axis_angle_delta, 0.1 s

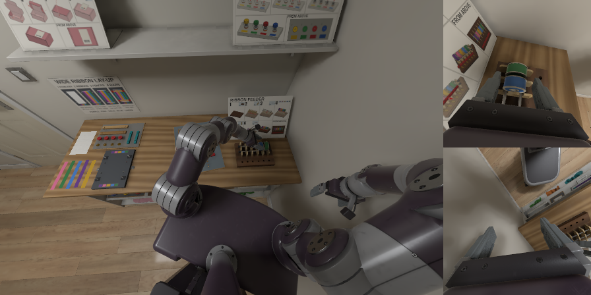R 277 -319 307, 0 0 -100, 0 100 0, 94. L 571 -25 113, 32 -69 -65, -91 -42 0, 66. Base. Head 21 59. Camera 6 23 913, 48 18 -86, 36 -93 0

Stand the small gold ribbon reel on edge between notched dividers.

right position: 0.0 0.0 0.0; rotation: -0.45 -0.89 0.00 0.1
left position: -0.3 1.8 2.4; rotation: 0.90 0.05 -0.43 7.0
base: 0.0 0.0 0.0
